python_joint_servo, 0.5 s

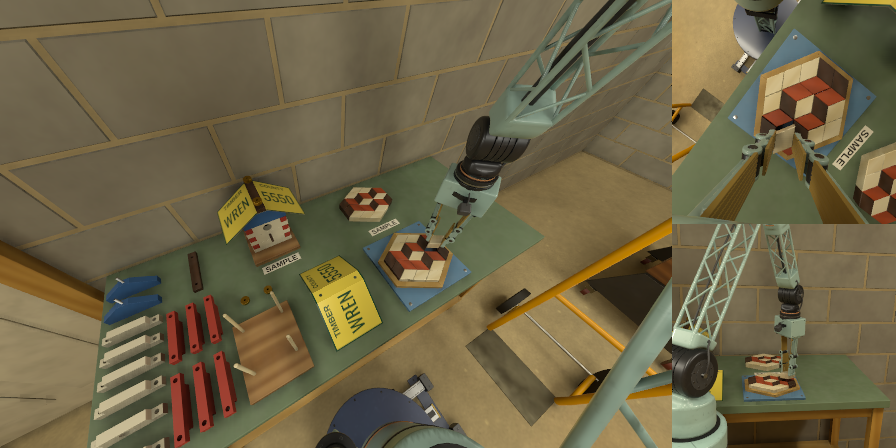R joints -20 27 127 -1 25 20, 584 198 91, 2 0 -100, -1 100 0, 33. Torso joints 47. Base. Camera 45 251 671, 54 34 -77, 53 -85 0
arm.servo_j([-0.346, 0.474, 2.215, -0.010, 0.437, 0.344])
arm.gripper.move(0.033)
torso.move(0.047)
base.move(0.000, 0.000, 0.000)

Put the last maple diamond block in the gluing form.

arm.servo_j([-0.346, 0.475, 2.215, -0.007, 0.448, 0.340])
arm.gripper.move(0.025)
